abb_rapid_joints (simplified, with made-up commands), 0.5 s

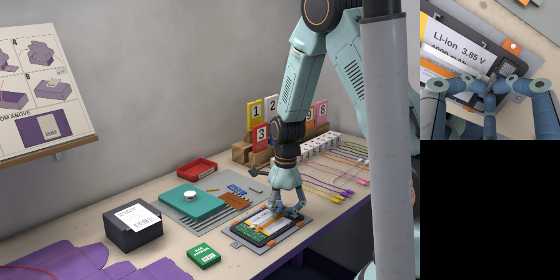R joints 14 20 131 15 20 64, 322 -76 815, 0 5 -100, -3 -100 -5, 11, tips 0 -14 131, 11 7 132, -12 7 132. Torso joints 230. Base. Camera -254 700 1426, 69 -62 -37, -68 -73 -5
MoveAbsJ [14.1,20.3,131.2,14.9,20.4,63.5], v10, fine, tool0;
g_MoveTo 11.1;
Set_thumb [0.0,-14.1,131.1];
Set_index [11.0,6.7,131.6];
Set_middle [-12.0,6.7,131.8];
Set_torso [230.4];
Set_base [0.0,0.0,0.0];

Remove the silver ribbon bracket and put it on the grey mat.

MoveAbsJ [14.1,18.6,131.2,13.7,21.9,64.5], v30, fine, tool0;
g_MoveTo 0.0;
Set_thumb [0.0,-11.2,130.4];
Set_index [7.7,3.9,130.4];
Set_middle [-7.2,4.1,130.4];
